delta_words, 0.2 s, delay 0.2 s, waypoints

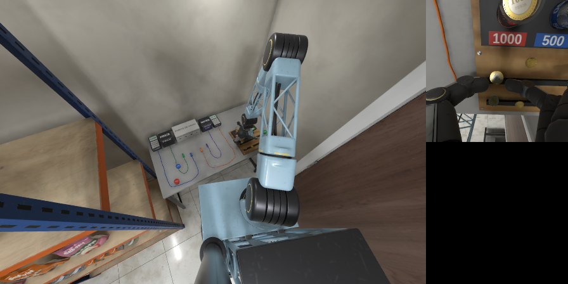R 238 992 614, 0 100 -1, 90 0 43, 25, tips 0 -25 158, 30 125 157, 0 23 160, -30 122 159. Base. Camera 1828, 0 85 52, 100 0 0

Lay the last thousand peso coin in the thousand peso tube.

R down 10 close 1t500500500i500500500m500500501r500503498 B500500500
